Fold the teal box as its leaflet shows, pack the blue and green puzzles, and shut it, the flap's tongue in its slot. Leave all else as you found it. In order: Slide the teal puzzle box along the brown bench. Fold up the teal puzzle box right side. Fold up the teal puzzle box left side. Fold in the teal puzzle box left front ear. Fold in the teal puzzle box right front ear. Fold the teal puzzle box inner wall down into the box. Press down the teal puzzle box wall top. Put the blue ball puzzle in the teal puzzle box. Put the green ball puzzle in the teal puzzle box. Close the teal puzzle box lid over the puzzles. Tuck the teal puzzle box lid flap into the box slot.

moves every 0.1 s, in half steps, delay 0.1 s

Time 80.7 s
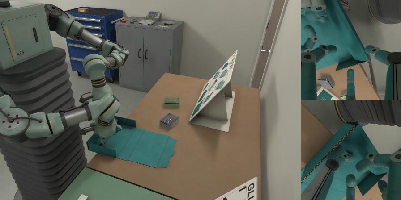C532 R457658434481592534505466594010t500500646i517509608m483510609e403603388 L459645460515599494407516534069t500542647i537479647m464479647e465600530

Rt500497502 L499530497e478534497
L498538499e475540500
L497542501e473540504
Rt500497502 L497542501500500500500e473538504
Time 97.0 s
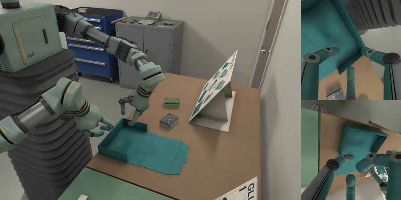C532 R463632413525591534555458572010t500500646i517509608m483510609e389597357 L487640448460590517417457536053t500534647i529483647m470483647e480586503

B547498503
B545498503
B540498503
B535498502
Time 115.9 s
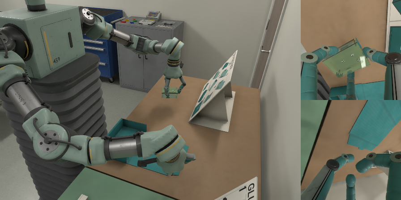C532 R526645384519587546533450580010t500500646i517509608m483510609e444597361 L535641507501600500599499490059t500535645i533481646m466480646e494599563

L418490391499516502500e531508437
L416494389499516502500e532512426
L416496390499516502500e531514418
L418496391500516500500
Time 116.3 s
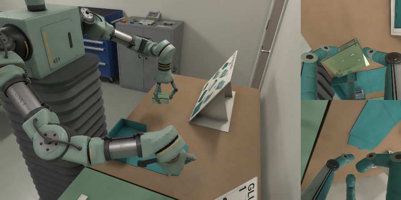C532 R526645384519587546533450580010t500500646i517509608m483510609e444597361 L524640492501600500598499482059t500535645i533481646m466480646e499598555

L418496391500516500500
L418496391500516500500
L418496391500516500500t500474490i463518482e525508392
L417496393500514500500e518508388
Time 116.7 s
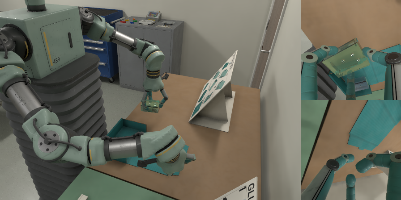C532 R526645384519587546533450580010t500500646i517509608m483510609e444597361 L510640474501600500596499473059t500535645i533481646m466480646e504599541

L417496393500514500500e511510382
L418502396499514502500
L427524407499512502500
L441544424499510502500e480532420
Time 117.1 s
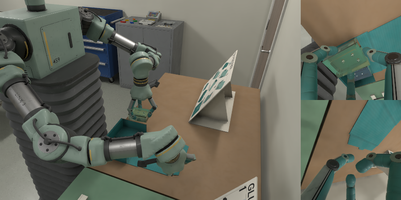C532 R526645384519587546533450580010t500500646i517509608m483510609e444597361 L496641454500600501593500464059t500535646i533480646m466480646e506600522

L459540451m538518482e482526452
L478522476498502499500
hold
hold
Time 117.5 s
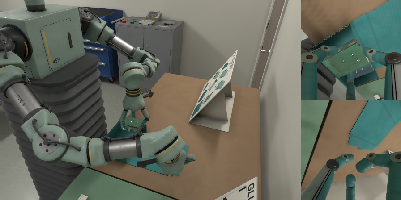C532 R526645384519587546533450580010t500500646i517509608m483510609e444597361 L490647445500600501592500462059t500535645i533480646m466480646e504604512

hold
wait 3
L499498504
hold
hold
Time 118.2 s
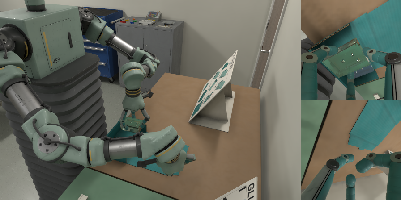C532 R526645384519587546533450580010t500500646i517509608m483510609e444597361 L489647446500600500592500462059t500535645i533480646m466480646e504604512

hold
hold
L497516501
L496534501
L494550500
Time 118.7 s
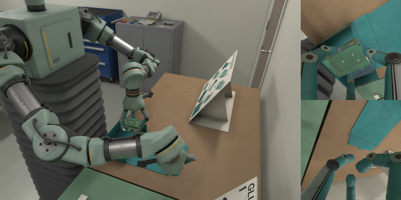C532 R526645384519587546533450580010t500500646i517509608m483510609e444597361 L490647446500600500592500462059t500535645i533480646m466480646e503605512

L494550500i463517481m538518481
L494544500
L496534501
L497526501e475530500
